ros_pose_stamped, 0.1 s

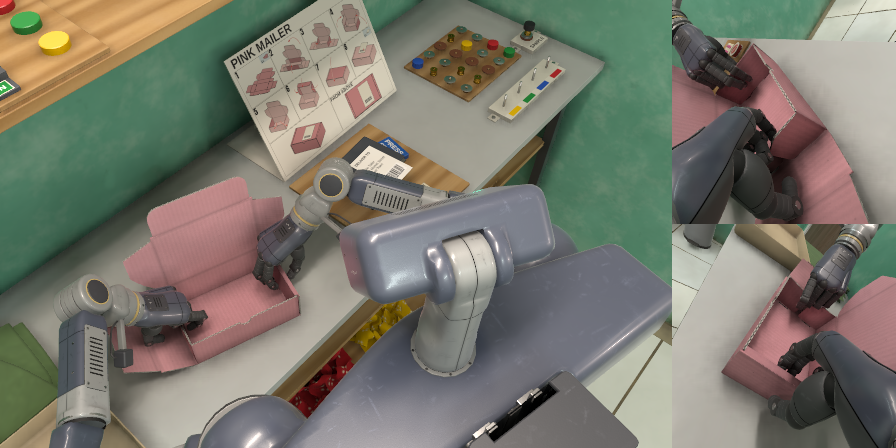R 482 -49 45, 0 7 -100, 11 99 7, 23, tips 15 28 124, 24 66 125, 6 66 125, -10 40 66, -21 39 59. L 498 173 28, 12 -2 -99, 18 98 0, 26, tips 16 -18 107, 16 -75 108, 6 -44 74, -10 -40 66, -22 -39 60. Base. Camera -184 289 1117, 52 -36 -78, -58 -81 -1
right_pose: {position: {x: 0.4815, y: -0.0495, z: 0.0455}, orientation: {x: -0.056, y: -0.998, z: -0.033, w: 0.000}}
right_gripper: {position: 0.0230}
right_thumb: {thumb_x: 0.0150, thumb_y: 0.0279, thumb_z: 0.1239}
right_index: {index_x: 0.0236, index_y: 0.0658, index_z: 0.1252}
right_middle: {middle_x: 0.0062, middle_y: 0.0660, middle_z: 0.1248}
right_ring: {ring_x: -0.0097, ring_y: 0.0403, ring_z: 0.0663}
right_little: {little_x: -0.0212, little_y: 0.0388, little_z: 0.0594}
left_pose: {position: {x: 0.4982, y: 0.1732, z: 0.0283}, orientation: {x: 0.092, y: 0.994, z: -0.006, w: 0.061}}
left_gripper: {position: 0.0260}
left_thumb: {thumb_x: 0.0160, thumb_y: -0.0183, thumb_z: 0.1067}
left_index: {index_x: 0.0162, index_y: -0.0751, index_z: 0.1076}
left_middle: {middle_x: 0.0061, middle_y: -0.0435, middle_z: 0.0739}
left_ring: {ring_x: -0.0099, ring_y: -0.0401, ring_z: 0.0661}
left_little: {little_x: -0.0216, little_y: -0.0393, little_z: 0.0598}
base: {forward: 0.0000, left: 0.0000, turn_left: 0.000}

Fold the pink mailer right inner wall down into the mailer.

right_pose: {position: {x: 0.4816, y: -0.0489, z: 0.0429}, orientation: {x: -0.056, y: -0.998, z: -0.033, w: 0.001}}
right_gripper: {position: 0.0152}
right_thumb: {thumb_x: 0.0150, thumb_y: 0.0319, thumb_z: 0.1239}
right_index: {index_x: 0.0236, index_y: 0.0618, index_z: 0.1252}
right_middle: {middle_x: 0.0061, middle_y: 0.0620, middle_z: 0.1248}
right_ring: {ring_x: -0.0097, ring_y: 0.0404, ring_z: 0.0665}
right_little: {little_x: -0.0210, little_y: 0.0389, little_z: 0.0590}
left_pose: {position: {x: 0.4975, y: 0.1752, z: 0.0195}, orientation: {x: 0.092, y: 0.994, z: 0.002, w: 0.053}}
left_gripper: {position: 0.0263}
left_thumb: {thumb_x: 0.0156, thumb_y: -0.0181, thumb_z: 0.1066}
left_index: {index_x: 0.0159, index_y: -0.0753, index_z: 0.1080}
left_middle: {middle_x: 0.0062, middle_y: -0.0433, middle_z: 0.0764}
left_ring: {ring_x: -0.0097, ring_y: -0.0401, ring_z: 0.0670}
left_little: {little_x: -0.0211, little_y: -0.0393, little_z: 0.0590}
